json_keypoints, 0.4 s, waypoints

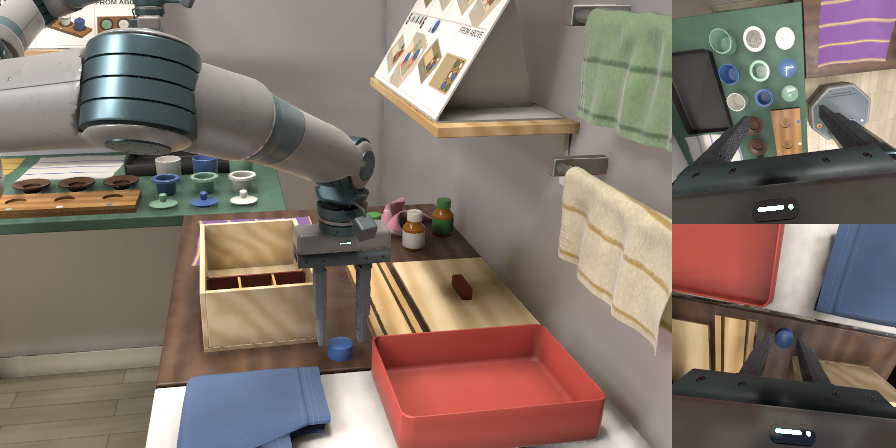R 650 -272 35, 0 0 -100, -100 0 0, 46. L 371 482 272, 0 0 -100, 0 -100 0, 128. Base. Camera 476 -1122 532, 18 92 -35, 98 -19 0
{"right": {"points": [650.1, -271.3, 155.1, 682.7, -271.8, 35.0, 617.1, -271.8, 35.1]}, "left": {"points": [371.4, 481.7, 391.9, 371.2, 407.5, 272.0, 371.0, 555.5, 271.8]}, "base": [0.0, 0.0, 0.000]}

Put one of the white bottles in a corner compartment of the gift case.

{"right": {"points": [648.6, -272.1, 135.5, 676.9, -271.9, 15.7, 621.3, -271.9, 15.4]}, "left": {"points": [371.3, 481.7, 391.8, 371.2, 407.6, 271.9, 371.0, 555.6, 271.8]}, "base": [0.0, 0.0, 0.001]}
